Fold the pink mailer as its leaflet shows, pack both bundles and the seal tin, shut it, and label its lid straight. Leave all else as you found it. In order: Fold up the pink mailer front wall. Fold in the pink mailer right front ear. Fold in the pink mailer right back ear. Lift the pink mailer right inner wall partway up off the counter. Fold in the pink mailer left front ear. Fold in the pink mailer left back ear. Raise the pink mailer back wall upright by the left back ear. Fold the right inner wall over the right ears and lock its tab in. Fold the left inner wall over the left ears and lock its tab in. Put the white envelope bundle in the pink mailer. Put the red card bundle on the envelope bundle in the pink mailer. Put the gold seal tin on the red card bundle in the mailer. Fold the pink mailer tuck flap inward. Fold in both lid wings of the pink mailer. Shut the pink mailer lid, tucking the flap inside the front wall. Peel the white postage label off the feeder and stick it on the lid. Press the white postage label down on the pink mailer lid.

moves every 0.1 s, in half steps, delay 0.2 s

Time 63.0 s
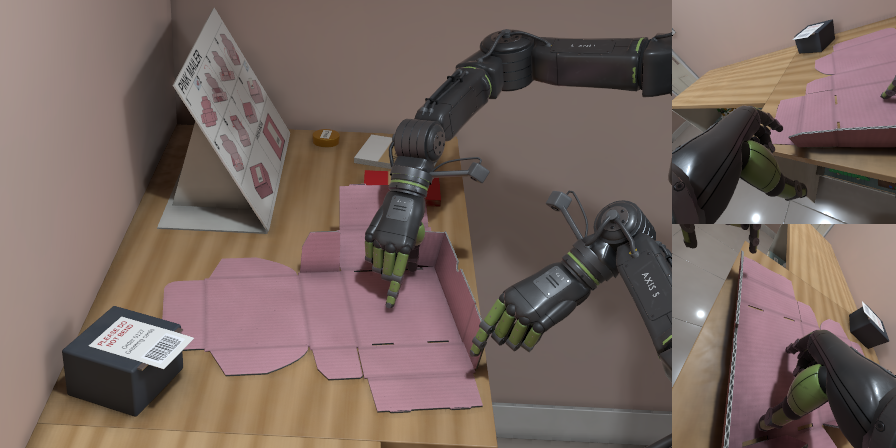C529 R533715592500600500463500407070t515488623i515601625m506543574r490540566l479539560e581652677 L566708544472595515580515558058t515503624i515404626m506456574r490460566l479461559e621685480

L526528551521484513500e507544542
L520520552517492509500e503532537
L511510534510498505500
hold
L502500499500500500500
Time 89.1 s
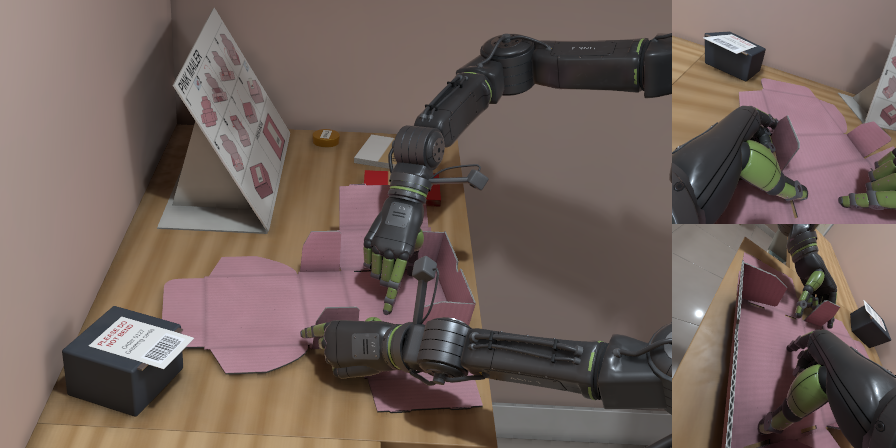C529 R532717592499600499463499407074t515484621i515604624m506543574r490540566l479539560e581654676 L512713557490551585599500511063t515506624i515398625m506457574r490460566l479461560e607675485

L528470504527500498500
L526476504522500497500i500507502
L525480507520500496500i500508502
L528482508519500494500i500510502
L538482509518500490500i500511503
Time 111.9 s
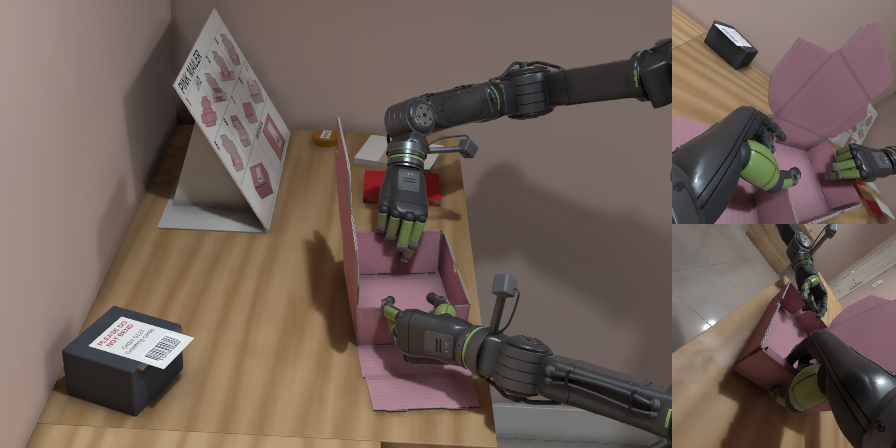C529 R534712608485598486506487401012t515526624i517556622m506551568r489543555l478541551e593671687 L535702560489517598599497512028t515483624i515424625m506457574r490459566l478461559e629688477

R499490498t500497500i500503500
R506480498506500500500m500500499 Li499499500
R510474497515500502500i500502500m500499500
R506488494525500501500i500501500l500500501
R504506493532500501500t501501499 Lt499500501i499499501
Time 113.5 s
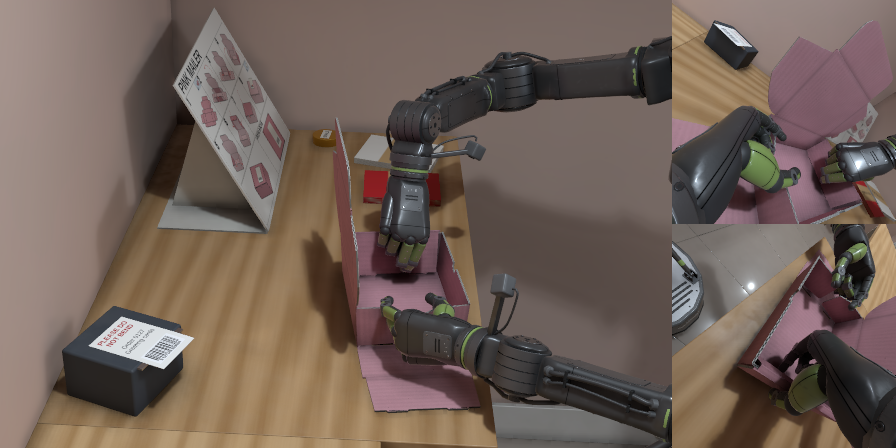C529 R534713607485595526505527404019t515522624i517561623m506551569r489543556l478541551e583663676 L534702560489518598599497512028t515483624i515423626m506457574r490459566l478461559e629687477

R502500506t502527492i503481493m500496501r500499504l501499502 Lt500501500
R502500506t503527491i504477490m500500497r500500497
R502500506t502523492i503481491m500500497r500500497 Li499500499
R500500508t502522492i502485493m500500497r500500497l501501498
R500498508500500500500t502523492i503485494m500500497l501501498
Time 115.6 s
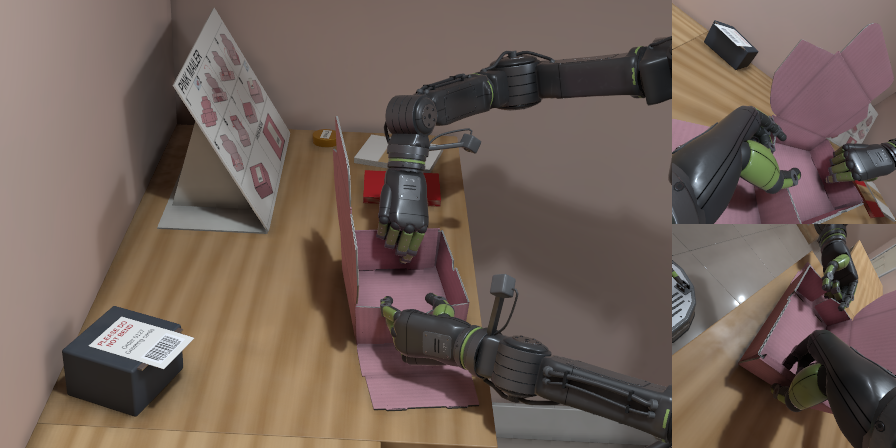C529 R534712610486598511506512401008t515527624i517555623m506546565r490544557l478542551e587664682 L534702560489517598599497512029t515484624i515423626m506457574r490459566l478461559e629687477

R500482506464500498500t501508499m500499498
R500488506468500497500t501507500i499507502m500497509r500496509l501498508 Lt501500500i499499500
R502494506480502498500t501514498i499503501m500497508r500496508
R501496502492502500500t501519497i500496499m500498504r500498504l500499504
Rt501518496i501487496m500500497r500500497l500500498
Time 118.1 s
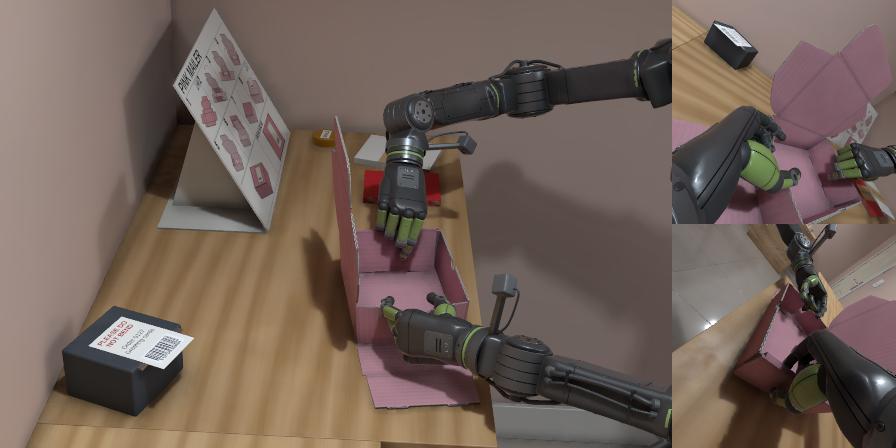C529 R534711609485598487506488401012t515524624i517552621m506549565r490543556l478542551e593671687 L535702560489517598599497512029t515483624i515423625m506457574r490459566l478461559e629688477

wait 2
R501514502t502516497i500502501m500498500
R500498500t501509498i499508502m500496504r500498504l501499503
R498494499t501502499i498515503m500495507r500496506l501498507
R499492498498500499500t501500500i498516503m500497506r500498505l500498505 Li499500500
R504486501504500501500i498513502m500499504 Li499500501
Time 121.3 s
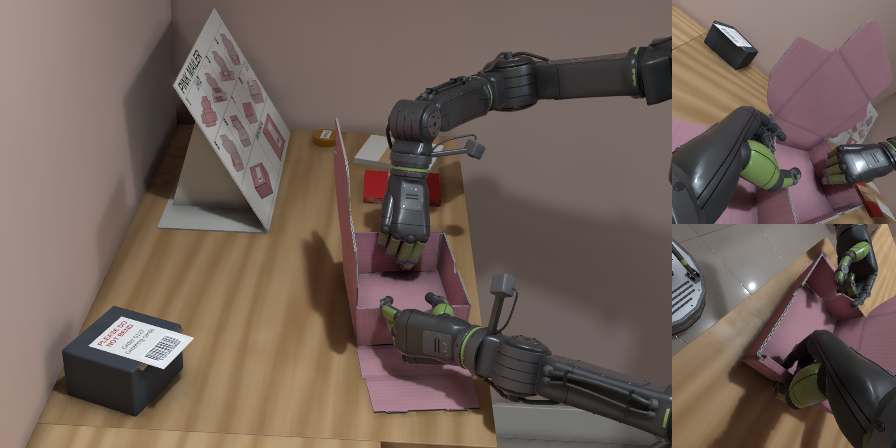C529 R535713609485595526506528404000t516534623i517554621m506543569r490541562l479540556e584663677 L534702560489517598599497512028t515483625i515423625m506457574r490459566l478461559e629687477

Rm500500497r500500497l500500498
R501500504496500499500i502489496m500500497r500500497l500501498 Li499499500
R501500504494500500500m500500497r500500497l500501498
R501498504494502500500m500500497r500501497
R501498504494502500500
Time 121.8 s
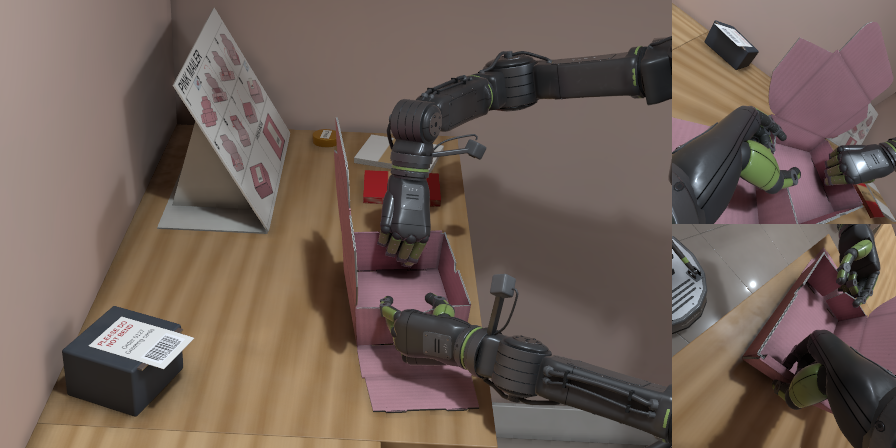C529 R535713609485595527506528404000t516535623i517553621m506544566r490543560l479541553e584663677 L534702560489517598599496512028t515483624i515423625m506457574r490459566l478461559e629687477

hold
hold
Rt504528488i502490496m500500498l500500499
R501496502490500501500t502514495i501495498m500500499r500500499
R499490504481500500500t500499500i499500500m500499500r500500501l500500501e513502521 Lt498502501
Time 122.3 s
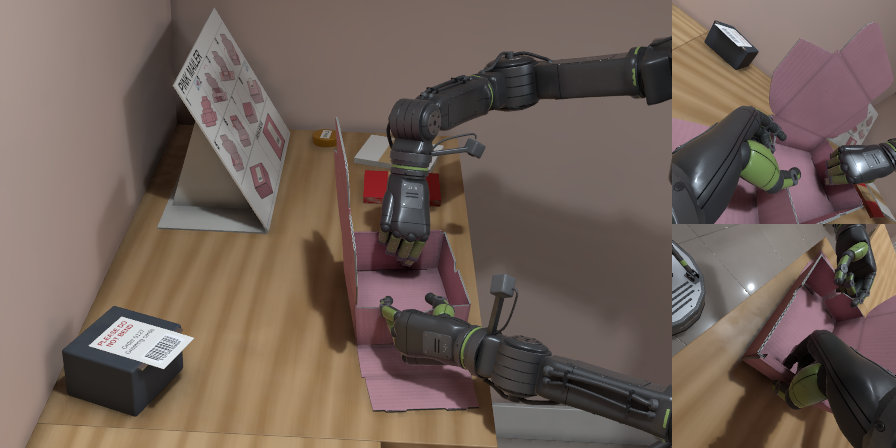C529 R535713610485596525506526404000t516535623i517553622m506545564r490545559l478542552e585663678 L534702560489517598599496512028t515483624i515423625m506457574r490459566l478461559e629687477

R500484506472502498500t499498500i499502500m500499500r500500501l500500501
R500480508464502498500t500499499i500503500
R503482510461500497500t500503499 Li499500500
R502480508461500497500i500501500
R500484506464500498500t500510498r500500499 Lt499499499
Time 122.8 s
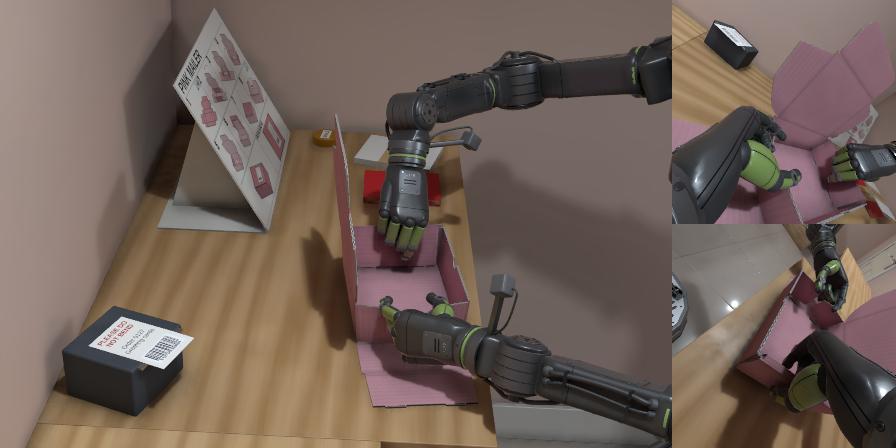C529 R535711610486599504505505400012t516524625i517556622m506546565r490545559l478542552e588665684 L534702560489517598599496512031t515485625i515422626m506457574r490459566l478461559e629687477

R500488506468500499500t500514497
R501494504479500500500t501519496 Lt500499499
Rt500516498i499506502m500497508r500495507l501498507 Lt501499500
R502496499t500522497i499500501m500497506r500495505l501498506 Li499501499
Rt501527494i501491497m500498502r500497501l501499502
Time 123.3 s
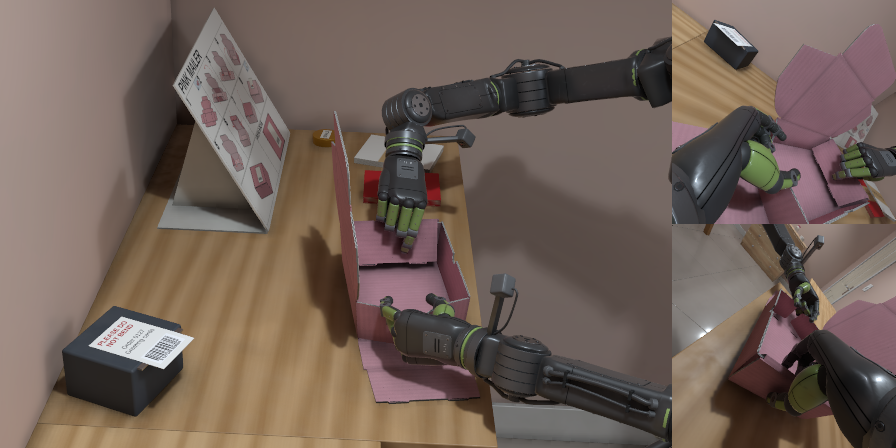C529 R535708611487597480505480402021t516516625i517558623m506547566r490545559l478541552e595671689 L534702560489518598599496512029t514484624i515423626m506457574r490459566l478461559e629687477

Rt502524494i502484494m500500497r500500497l500500498
Rt502519495i501492497
Rt501517496i500498499m500500497r500500497l500501498
R502500493496500499500t501519496i500499500l501501498 Li498499500
R504506486t502519496m500500497r500501497l501501498
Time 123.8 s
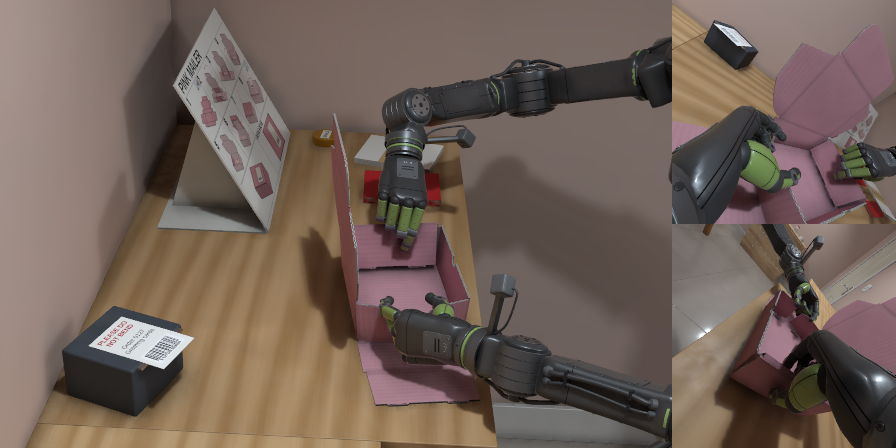C529 R535708611487597480505480402014t515522625i517555622m506546571r490541561l479540555e595671689 L534702560489517598599497512028t515483624i515424625m506457574r490459566l478461559e629688477

R503512491496500499500i501497500l500501498 Li499499501
R502512499i501496499m500500497r500501498
R501516504m500500497r500501498l500501498
R501522502502500499500
R501524502504500499500m500499499r499501499
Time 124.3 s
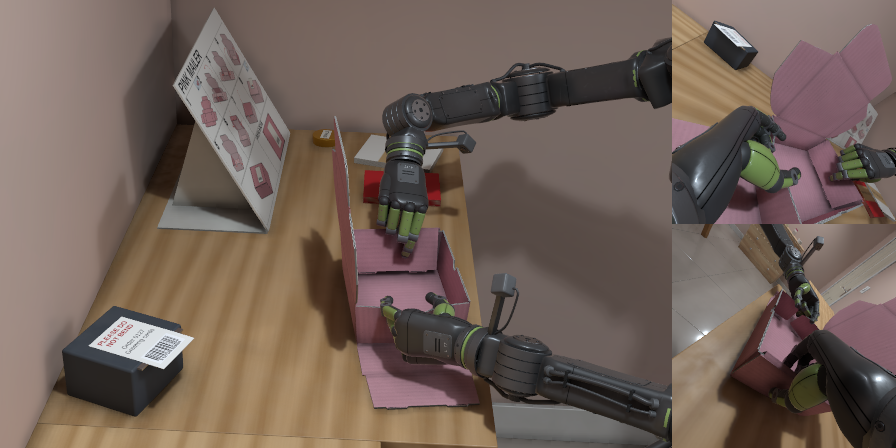C529 R535710609487597478506478403014t515523625i517556623m506549569r490542557l478541552e595672689 L535702560489517598599497512029t515483624i515422626m506457574r490459566l478461559e629687477

R502528501504500499500 Li499501500
R502528501m500498500
R502530501503500497500t501517496i500499500
R502530501503500497500 Li499502499
R502530501501500498500
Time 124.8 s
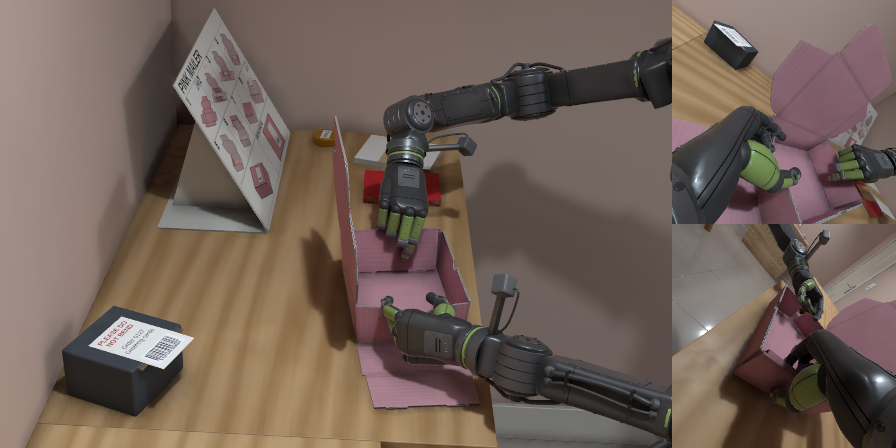C529 R535711609486597482506482402013t515524625i517554622m506551567r490543556l478542551e594672688 L535702560489517598599497512029t515483624i515422626m506457574r490459566l478461559e629688478

R502532501501500498500 Li500502499
R502534501503500497500
hold
hold
R502530501498500494500
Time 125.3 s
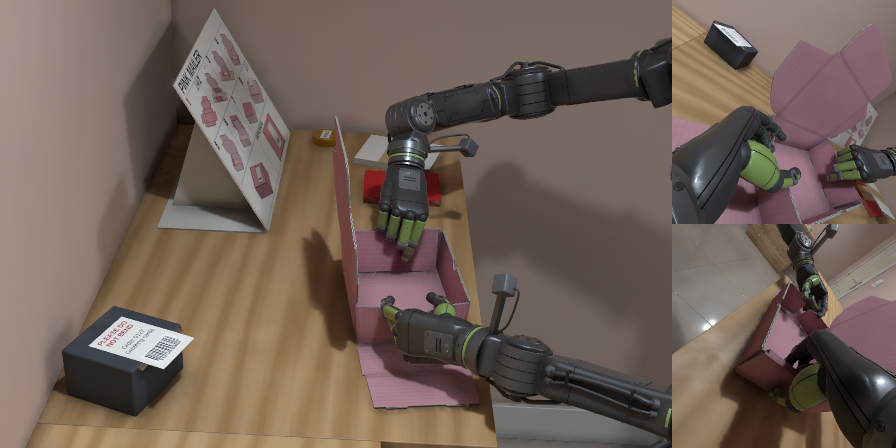C529 R535712609484598486506487401012t515525624i517554622m506551567r489543555l478542550e594671688 L535702560489517598599497512028t515483624i515423625m506457574r490459566l478461559e629688478

hold
Rt502514497m500498500r500500501
R501516502t501506499m500499500 Li499501501
R498500499t500499500i500501500m500500501
R498494499t500497500i500503500 L500502500
R498492499t500496500i500505501 L500504500
R504482499504500499500i500504500m500500499r500500499 L502504499
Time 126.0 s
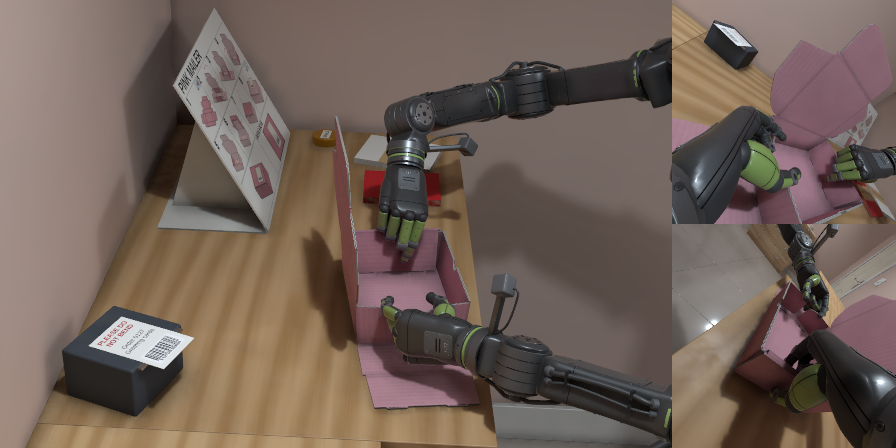C529 R534712609486598487505488401014t515524625i517555622m506551568r490543555l478542550e593671687 L535702560489517598599497512028t515483624i515423626m506457574r490459566l478461559e629688478

R508472498513500500500i500504501m500499500r500500501l500500501 L504506501
R507484496523500501500i500503500 Lt498500500
R505502494532500503500 Lt498501500i499498499
R503514495534500502500
R501518496532500501500r500500499 Lt497502499
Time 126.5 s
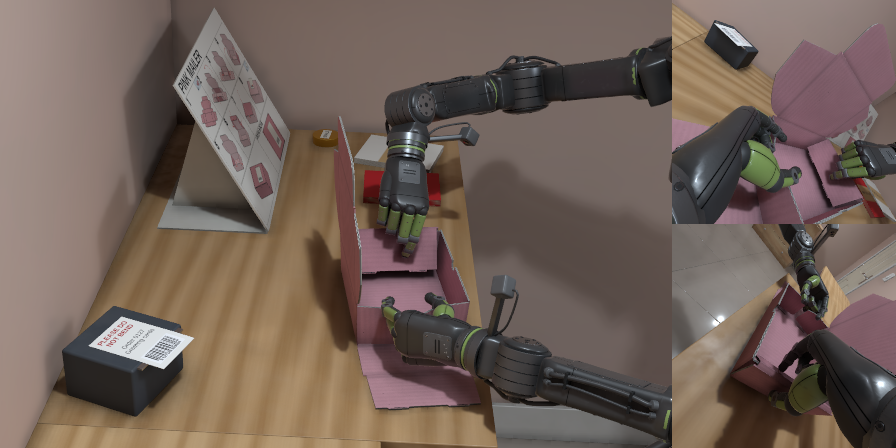C529 R535708608486599496505496400022t514519625i517563624m506550568r490543556l478542551e590668685 L534702560489517598599497512026t516482624i515425626m506457574r490459566l478461559e629688478

R501518498528500502500i499499500 Lt497502500i499497500
R502516499521500502500
R502510499515500502500 Lt496503500
R500506500i500498500 Li498497500
R500504500502500501500 Li498497500
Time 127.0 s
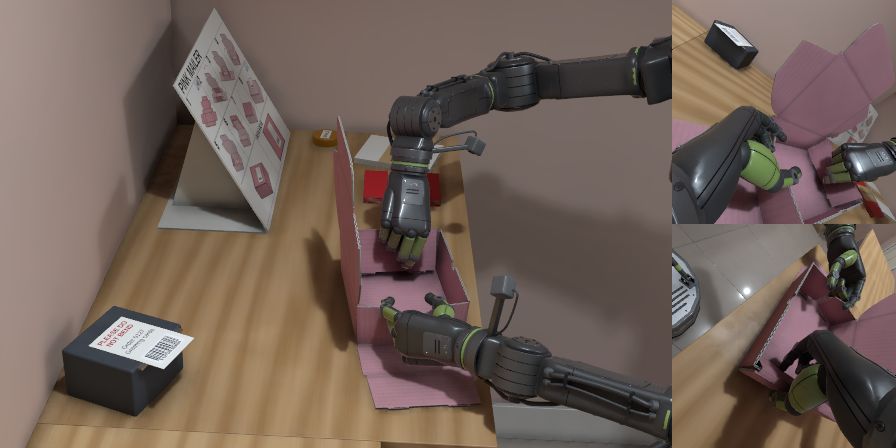C529 R535712608485596523505524403022t515519625i516563623m506550568r490543556l478542551e585664678 L534702560489517598599497512027t516482624i516425625m506457574r490459566l478461559e629688478

Lt496503500i498497500
Li498497500
Lt495503500i498497500
Rt501505499i499504501m500495505r500497508l501497506 Li498497500
R499498502t502517497i501493499m500494504l501497507
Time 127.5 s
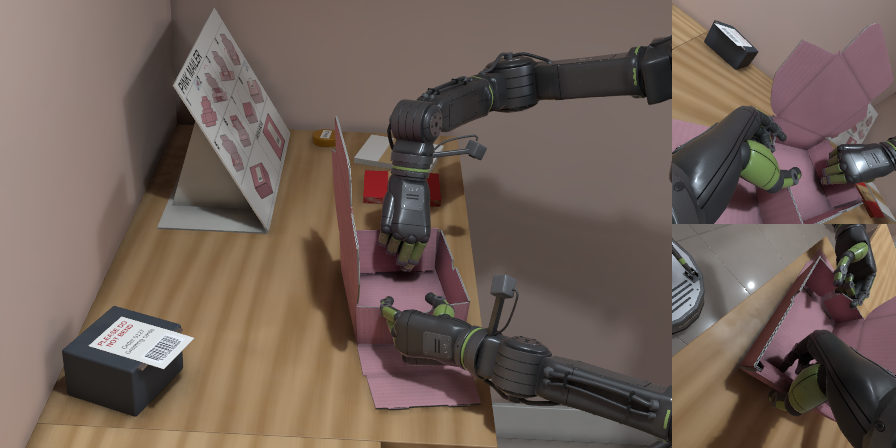C529 R535713608484595526505527404021t515519625i516562623m506550568r490543556l478542551e584663677 L534702560489517598599497512028t516483624i515424625m506457574r490459566l478461559e629688478

R497498505500498500500t503527493i503481494m500496501r500499504l501499503 L502508501
R497500505t502529491i504474489m500500497r500501498l501501498
R499500502500498500500i503481491m500500497
R501498502t501524491i502484492m500500497r500500497l501501498
R499498504m500500497r500501497l500500498
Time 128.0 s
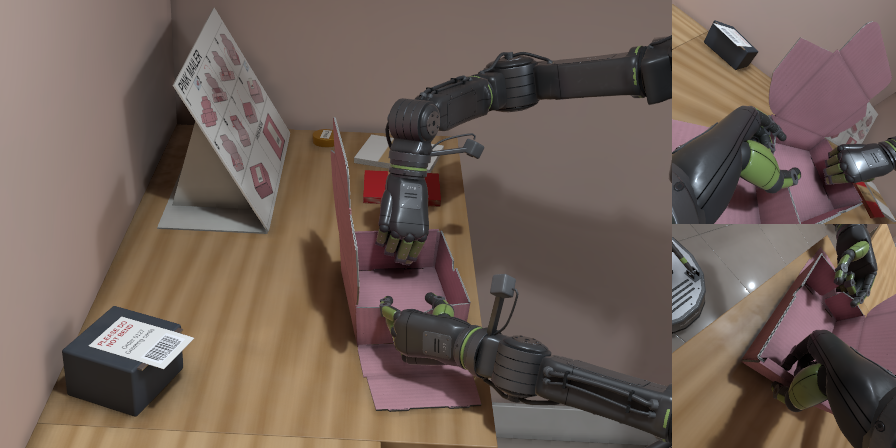C529 R534713610484595526506527404001t516532622i518551621m506545570r490541561l479540555e584663677 L534702560489517598599497512028t515483624i515423625m506457574r490459566l478461559e629688478

R500500506t501525491i503483492m500500497l500500498 L502510501
R499500509t502525490i503482491m500500497r500501497l500500498
Rt502525490i503480490m500500497l500501498
hold
R500502506498500499500
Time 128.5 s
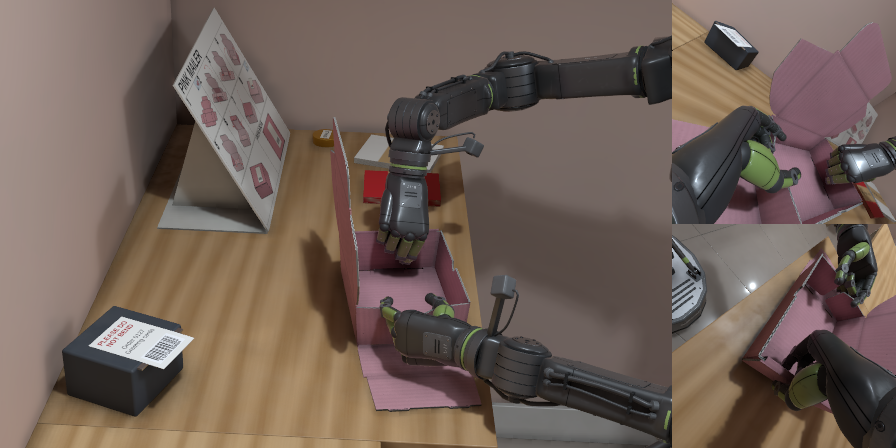C529 R534713610484595526507528404000t516534623i517552622m506545565r490543557l478541552e584663678 L534702560489517598599497512028t515483624i515423625m506457574r490459566l478461559e629688478

R500502506496500499500
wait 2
R500504506
R500510506
R500516506
R500520508 Lt495502499
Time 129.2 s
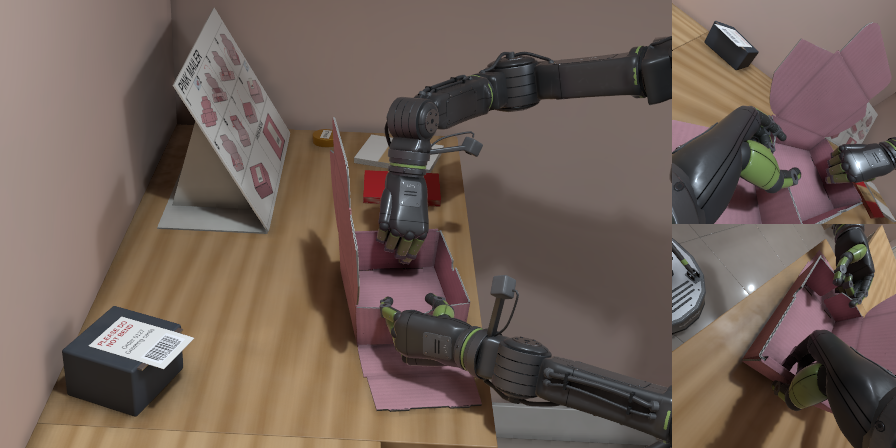C529 R534713610484596524507526404000t516534623i517552622m506545564r490543557l478541551e585664678 L534702560489517598599497512028t515483624i515423625m506457574r490459566l478461559e629688478

R500524508499502498500
R500526508
Rt503527489m500500499
R500528508 Lt495504500
hold
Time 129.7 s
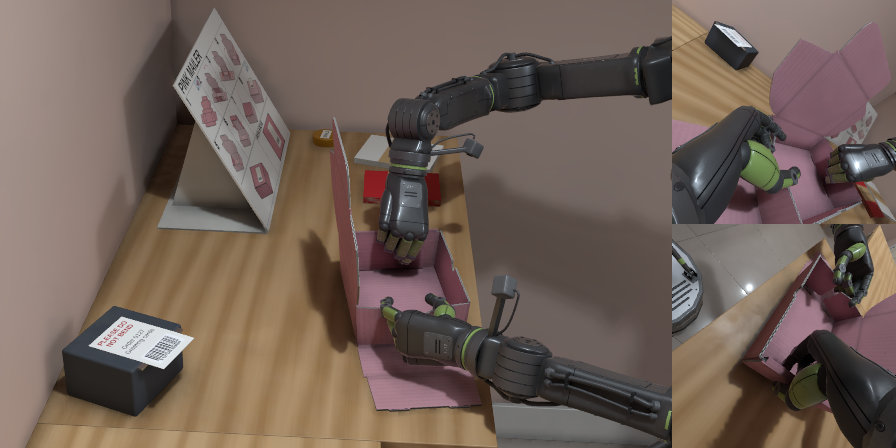C529 R534713610484596524506525403000t516533623i517551622m506545563r490543556l478541551e585664678 L535702560489517598599497512028t515482624i515423625m506457574r490459566l478461559e629688478

hold
R499508509493498498500t502524491i503485493 Li499499500
R499490509486498496500t501510497i501493497r500500501
R497484511475500495500t500499500i500501500r500500499 Lt495504501
R499480511465500496500t500498500i500503500r500500499
R501478510461500497500t501499499i500505500
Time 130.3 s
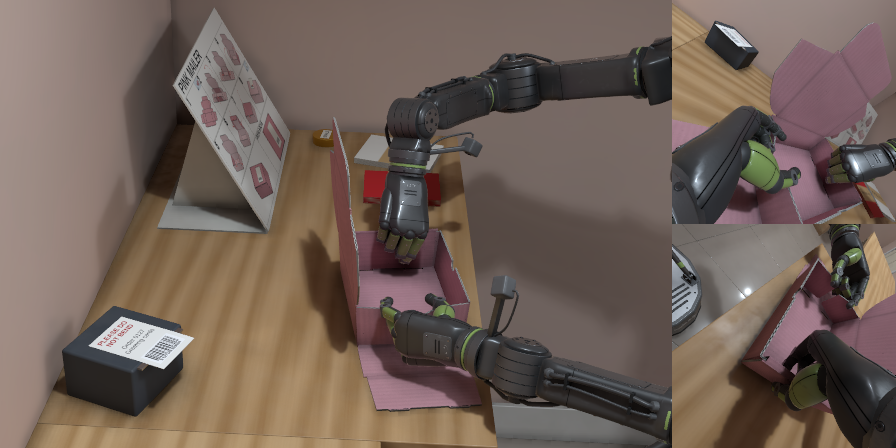C529 R534713610484597520508521403002t515531624i517550622m506546563r490543556l478541551e586665679 L534702560489517598599497512028t515483624i515423626m506457574r490459566l478461559e629688478

R501478510460502498500t501503499 Li498498500
R501482510461502497500i500501500m500499499 Lt495500499
R500488508468500497500t501511498i500499500 L502506501
R500492506479500498500t500513499i498507503m500497509r500497510l501498508 Lt496499499
Rt501519497i499502501m500497507r500497508l501498507 Lt497499499
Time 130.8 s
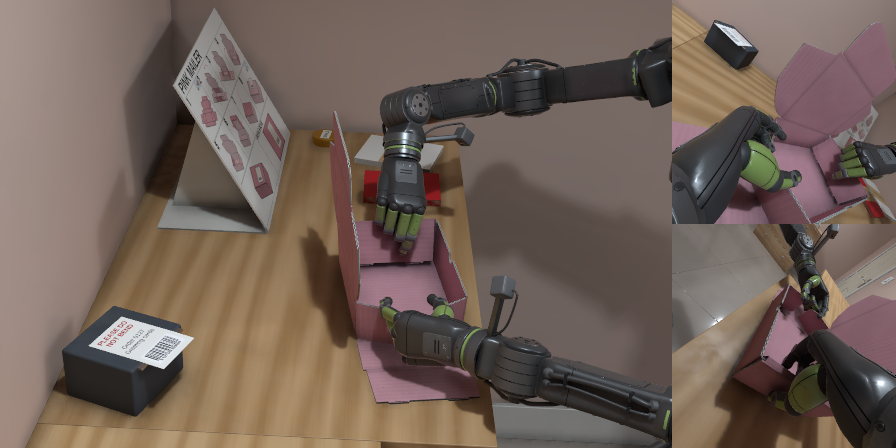C529 R534709611487598488507488401019t515517625i517556622m506547564r490543556l478541551e593670687 L534703560489517598599497512032t514486625i515422626m506457574r490459566l478461559e629688478

Rt501524496i500495499m500498503r500499504l501499503 Lt498498499i498500499
Ri501489496m500500497r500500497l500500498
Rt501520496i501492497m500500497 Lt499499500
Rt501518497i500497499m500500497r500500497l501501498
R501500491t502522496i501497499m500500497r500501497l501501498
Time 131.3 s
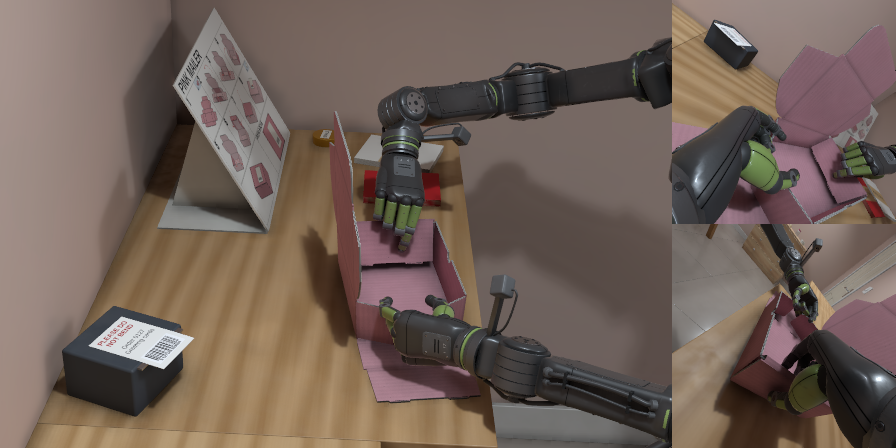C529 R534708612488597479507480402017t515519625i516557623m506545570r490541562l479540556e595672688 L534702560489517598599497512029t513484624i515423625m506457574r490459566l478461559e629688478

R504506484496500499500i501496499l500501498 Lt499500500
R504510486494500500500t502522495m500500497r500501498l500500498 Lt500501500i497500500
R502512493m500500497r500501498l500501498 Lt500502500
R503512497498500501500
R503516497502500499500r499501499l500501499 Lt500503500i498498500
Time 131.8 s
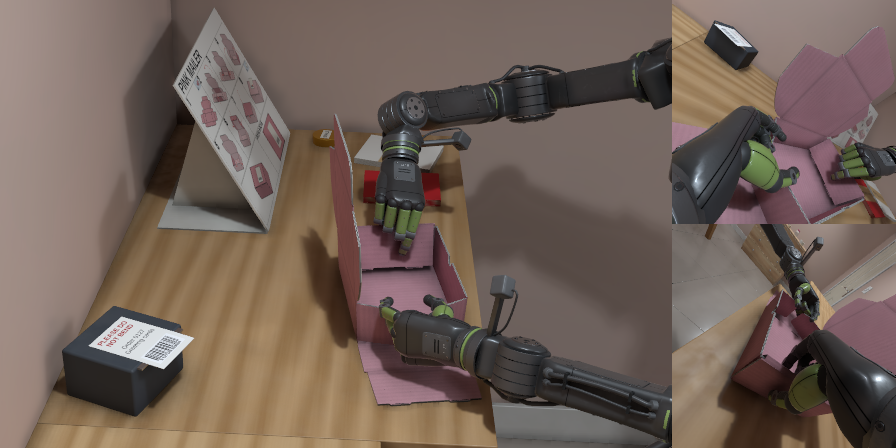C529 R534710610488597478507479403016t515520625i517555623m506547568r490542558l479541553e595673688 L534702560489517598599497512026t514481624i515424625m506457574r490459566l478461559e629688478

R503520495r499501499
R503524495502498499500
R503528495504498499500t501519496m500498499 Lt500502500
R503530495t501519496i500499499 Li499498500
R503530495501500498500 Li499498501
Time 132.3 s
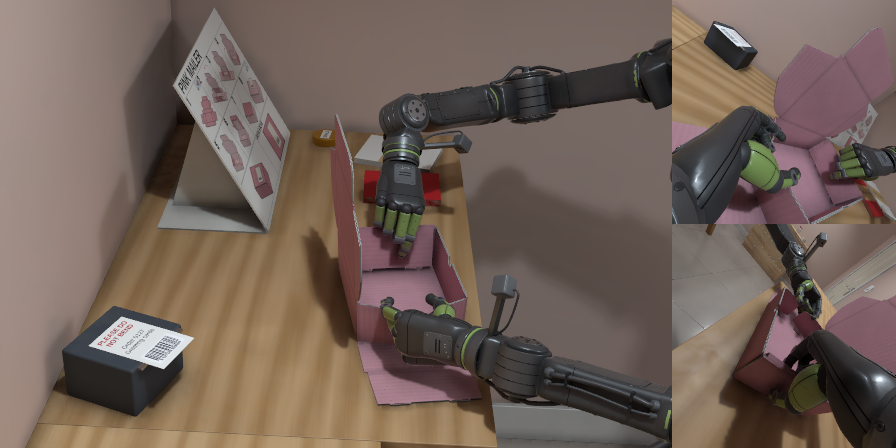C529 R534711611486597480507481402014t515522625i517554622m506549566r490543556l478542551e594673687 L535702560489517598599497512028t515483624i514423625m506457574r490459566l478461559e629688478

R503532495501500498500
R503532495503500495500
R503532495503498495500 Li498500500
R503532497 Lt499501501
Rm500498500 Li499500499
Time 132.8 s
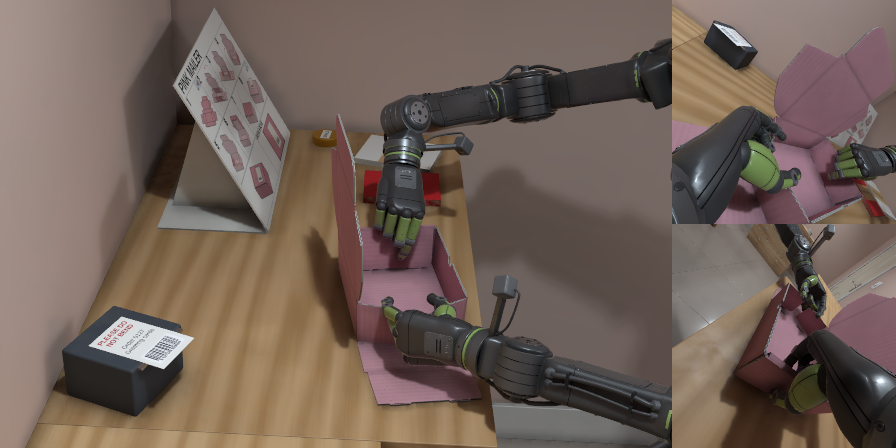C529 R534712611485598485507486401014t515522625i517552621m506549565r490544555l478542551e594673687 L535702560489517598599497512029t515484624i515422626m506457574r490459566l478461559e629689478

Li499500499
Lt499500500i499500499
Rt502520496
R503526497501500496500t503529492i502491497m500497500
R503520497505500496500t504535488i503486493 Lt499500499
R504516499507500496500i502486493
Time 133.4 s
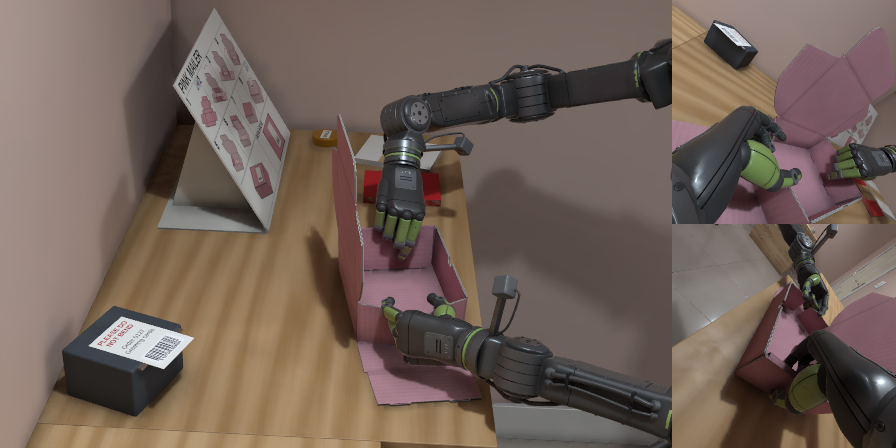C529 R533712610485598486508487401013t515522625i517552621m506549565r490543554l478542551e593673686 L535702560489517598599497512029t515484625i515423625m506457574r490459566l478461559e629689478

R504516499510500497500
R504514501512500498500i496489494m500498500
R504516501514498498500t504533488m500498499 Lt498499500
R505516503514498498500i496488493
R506516505516500497500i494491495 Li498498500
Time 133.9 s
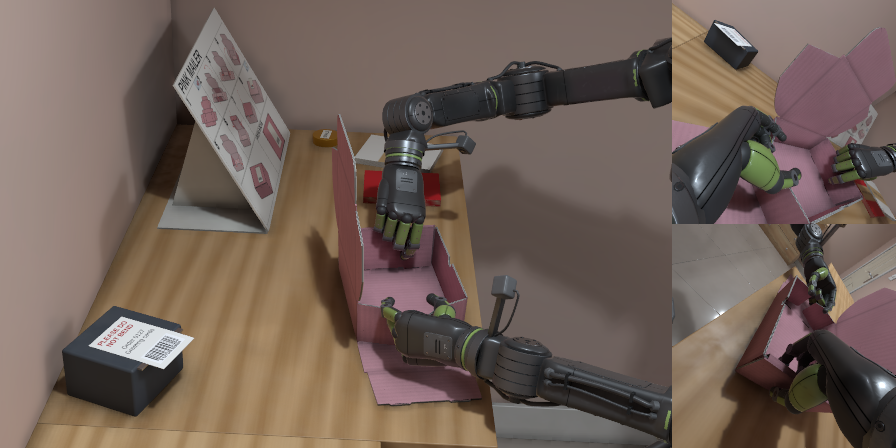C529 R533712611484599496507497400008t515525624i524550621m506548565r490543555l478542551e592670685 L535703560489517598599497512029t515484624i515424625m506457574r490459566l478461559e629688478

R506516505514500498500
R504516505512498498500t505529489i497488494m501498499
R504516505508498500500 Li498498500
R502516506506500498500
R502514506i502489495 Li498498500
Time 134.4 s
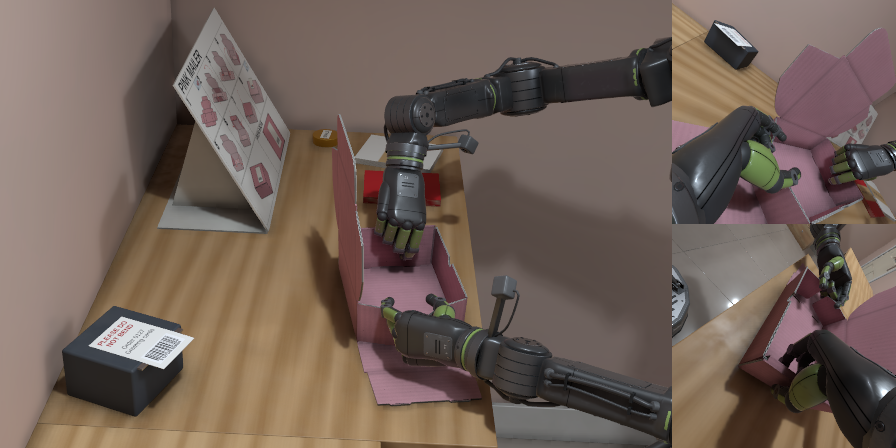C529 R533713612484598510507511401004t515529624i521550620m506547564r489543554l478542551e589668683 L535702560489517598599497512028t515483624i515424625m506457574r490459566l478461559e629688478

hold
Li498498500
hold
Rt506526490i501491495
R502518506t505521493i500495498
R502524506t505517495i499499499
R502528506t504515496i498501501
R502532506t501514497i499502501
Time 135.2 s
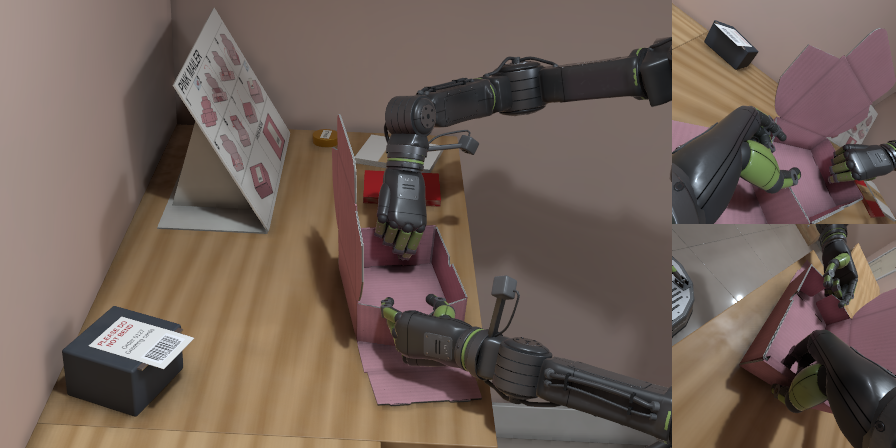C529 R533713612483598512507514401003t515529623i519549620m507546563r490543554l478542551e588667682 L535702560489517598599497512028t515483624i515423625m506457574r490459566l478461559e629688478

R504536507t501513497i499502501
R504536507t501512497i500502501
R504536507t501512497i500503501 Li499499500
R502538508t501511497
R505538509 Lt499501500
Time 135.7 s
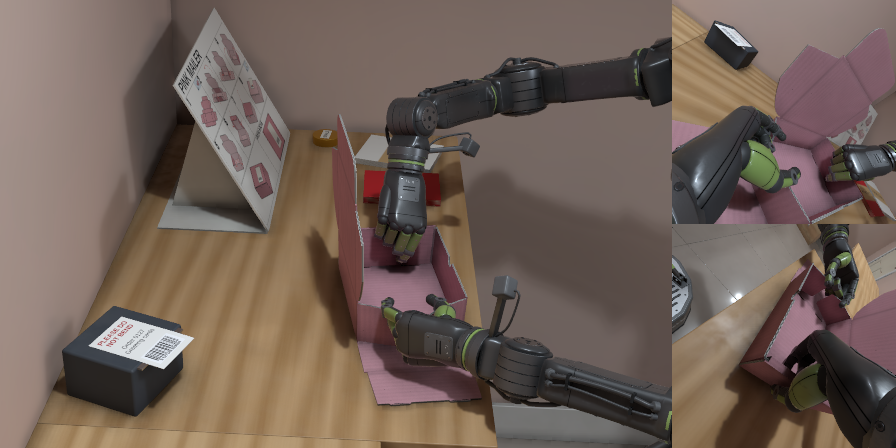C529 R533714612482598513507514401006t515528624i517552621m507546563r489543553l478542551e588668682 L535702560489517598599497512028t515482624i515423626m506457574r490459566l478461559e629688478

R499500502500500500500 L497500503500500500500
hold
Rt501513497i500498500 Lt499502500
Rr500500502
L502502499
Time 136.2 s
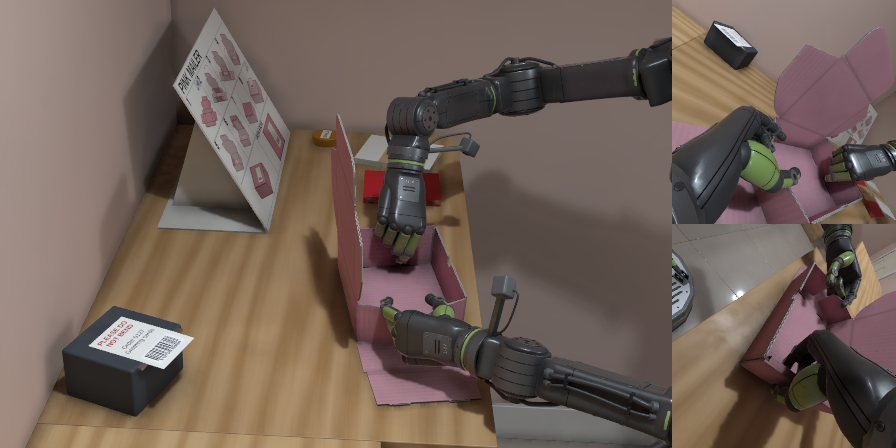C529 R533714612481597514508516402006t516528624i517554622m507545563r490543554l478542551e588668682 L534702560489517598599497512028t515483624i515423626m506457574r490459566l478461559e629689478

hold
hold
R501506502497502497500
R504514505496502493500 Li499499499
R505522509495502491500
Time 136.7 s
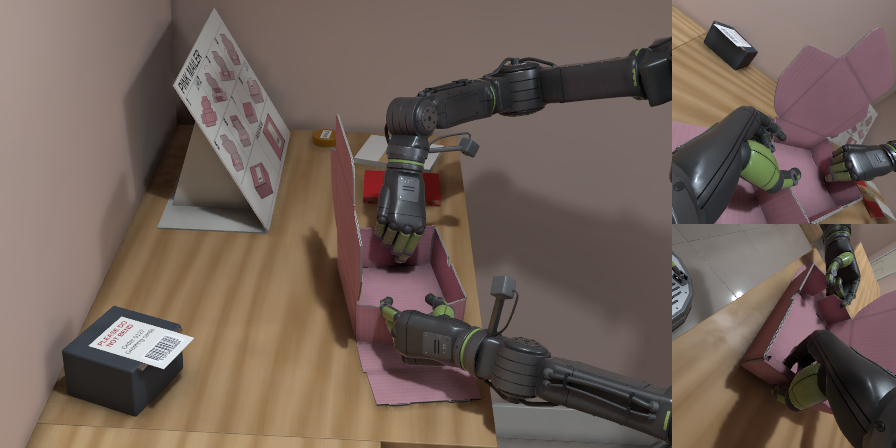C529 R533714612481597513508515401005t516529624i517552622m507546563r490543554l478542551e588668682 L534702560489517598599497512029t515483624i515423626m506457574r490459566l478461559e629689478

R505528509t501513497
R505530509t501513497
R505530509
Li499500501
hold
Lt499501501
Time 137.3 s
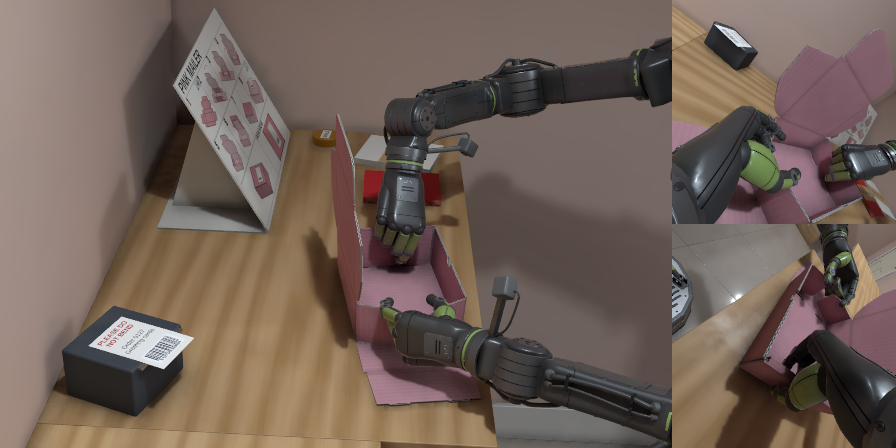C529 R533714611483598512508514401006t515527624i517552622m507545563r490543553l478542551e588668682 L535702560489517598599498512029t515484624i515423625m506457574r490459566l478461559e629689478

R505532509
R505534509 Li500501500
R505536511 Lt499500500
R505538511
Lt499500499i500501499
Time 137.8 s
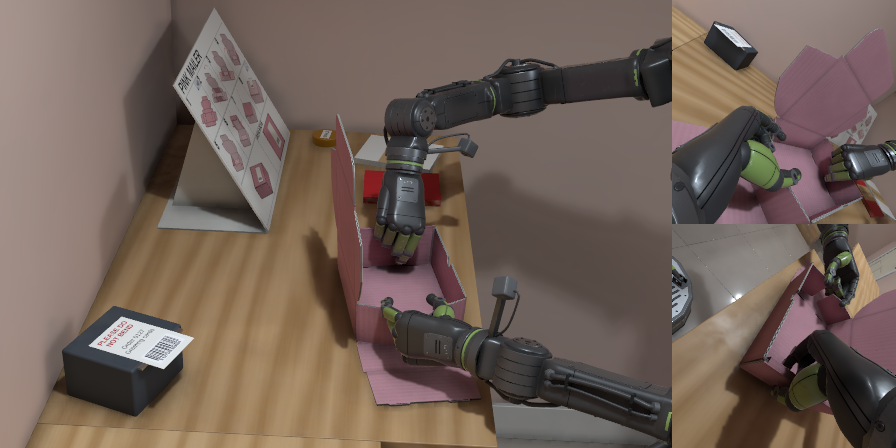C529 R533714611482598512507514401007t515527625i517552622m507545563r490543553l478542551e588668682 L535702560489517598599497512029t515484625i515423626m506457574r490459566l478461559e629689478

hold
R505538511
hold
Li499500500
R505540511
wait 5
Li499501501
hold
hold
Lt498502500
hold
Li499501499
hold
hold
Lt499501500
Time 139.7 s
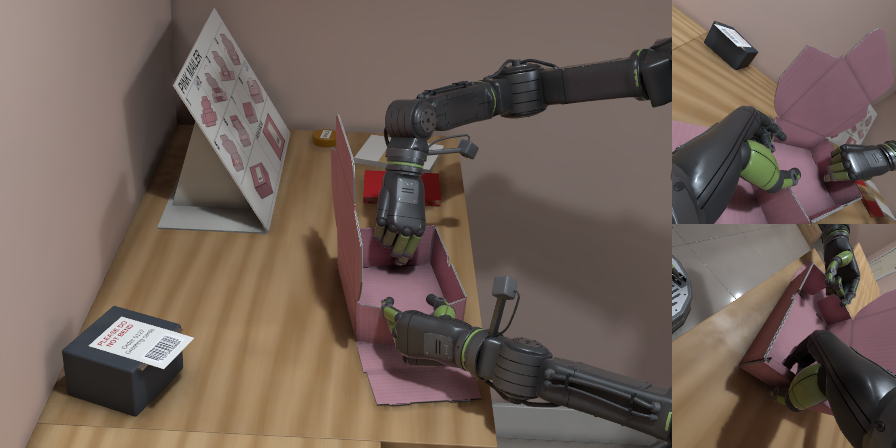C529 R533715611482598513507514401007t515526625i517552622m507545563r490543552l478542551e588668682 L535702560489517598599497512029t515483624i515423626m506457574r490459566l478461559e629689478

hold
Li500501500
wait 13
Li499500500
hold
hold
hold
hold
hold
Lt499500500
hold
Lt500500501
Lt500501500
hold
hold
hold
hold
hold
hold
Lt499500500
R506540513 Li499501499
R506542513
R506544513 Li500501500
hold
